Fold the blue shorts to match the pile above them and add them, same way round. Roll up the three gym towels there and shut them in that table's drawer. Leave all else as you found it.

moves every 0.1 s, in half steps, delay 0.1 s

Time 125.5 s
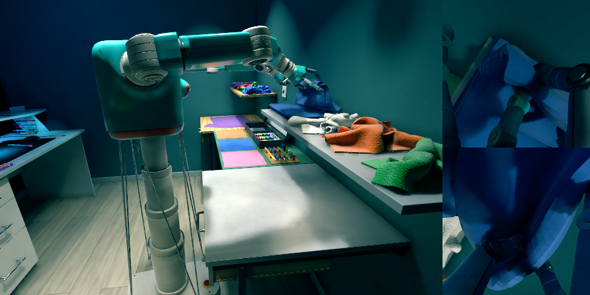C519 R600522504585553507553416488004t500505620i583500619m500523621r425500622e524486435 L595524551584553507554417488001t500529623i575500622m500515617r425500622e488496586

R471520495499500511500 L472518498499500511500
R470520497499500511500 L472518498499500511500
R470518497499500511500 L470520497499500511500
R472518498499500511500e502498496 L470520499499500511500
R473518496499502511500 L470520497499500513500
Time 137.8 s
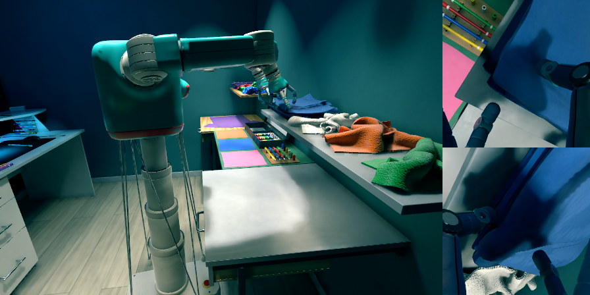C519 R570541502546589504589455490054t500467623i596500609m500534623r404500609e526488430 L565541550547588505588454490053t500533623i596500608m500467623r404500609e483493593

R489476495501500498500 L488476501t500513500m500488501
R481458493 L483456503t500520500m500480500
R475452488 L479450503501502498500t500522500m500478500
R472456485498496499500 L477454502503504495500m500484499
R470466475496492498500 L478460499503508488500t500507499
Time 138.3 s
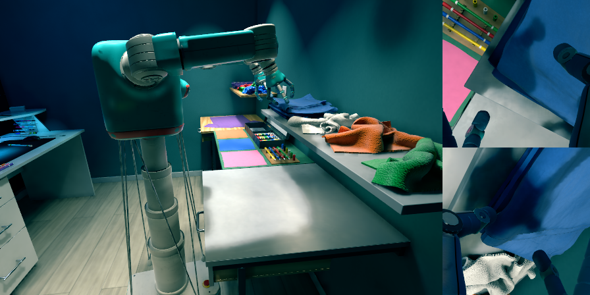C519 R566533500547588504588454491054t500467623i596500609m500534623r404500609e527485428 L562533550548588504587453489096t500556624i596500608m500446624r404500609e481490595

R466474469495488497500 L478464494506514483500
R463478465495486497500 L478468494509514480500
R461478466495486497500 L478470494510514478500
R461480464494488499500 L478472494508516479500
R463478465494488499500 L478470494508516479500
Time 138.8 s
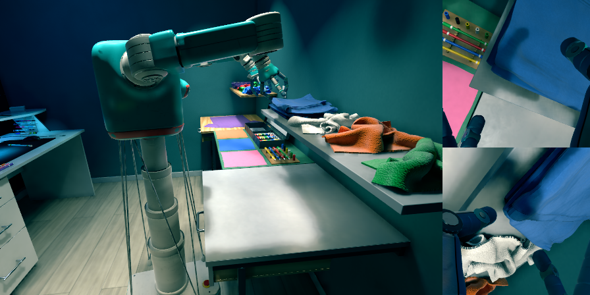C519 R557526491548587505587451503054t500467623i596500609m500534623r404500609e528480417 L557524549563578504576440475105t500559623i596500608m500441623r404500609e475486601

R462478467494486499500 L480470495510514478500
R462478467495486497500e496476465 L479470497510514478500
R463478465495488497500 L478470494509514480500
R463478465494488499500 L478470494508514479500
R463480465494486499500 L479470497508516479500
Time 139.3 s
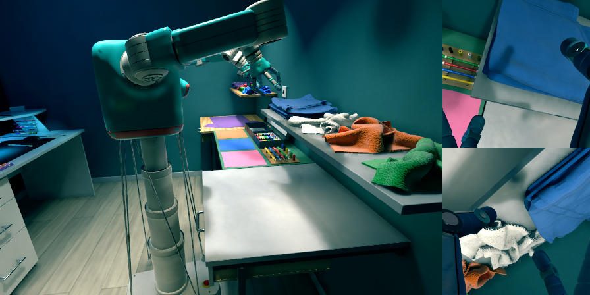C519 R547521482549587507585451517054t500467623i596500609m500534623r404500609e527474407 L552516548577563500558429460105t500559623i596500608m500441623r404500609e468485606

R463478465493486497500 L480470495509516480500
R463478465495488497500 L478470494509514480500
R464480468494488499500 L480472495508512479500
R478486481 L488482497506508487500
R492494494 L494492499502504496500
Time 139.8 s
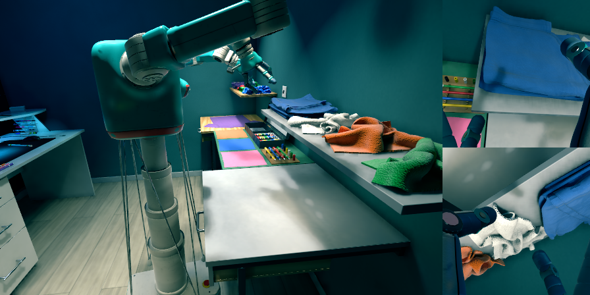C519 R538516473550586508582450530054t500467623i596500609m500534623r404500609e525470399 L547509547588548494538424448105t500559623i596500608m500441623r404500609e461484611

R500498500500500500500
L500498500
B499500500
B492500500
B479500500
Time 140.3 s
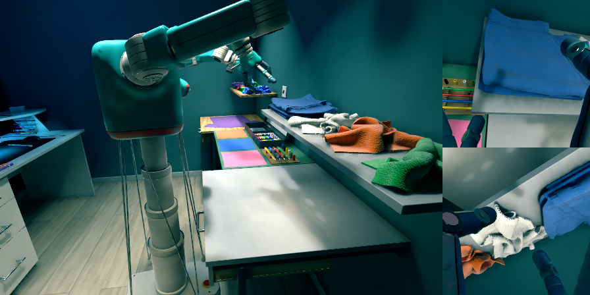C519 R538516473550586508582451530054t500467623i596500609m500534623r404500609e525470398 L547509547588548493537424447105t500559623i596500608m500441623r404500609e460484612

B465500500
B454500500
B447500500
R498498499 B443500500
B444500500
